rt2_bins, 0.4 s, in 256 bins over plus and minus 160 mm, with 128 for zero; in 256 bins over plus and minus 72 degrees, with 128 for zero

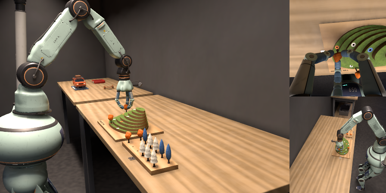R 449 66 74, 0 -1 -100, -56 -83 1, 22, tips 0 -19 146, 16 9 145, -17 10 145. Base. Camera 0 -1280 397, 38 91 -19, 92 -39 -4

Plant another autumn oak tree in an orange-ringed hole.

0 129 130 125 128 128 128 241 128 128 128 128 128 128 128 128 128 128 128 128
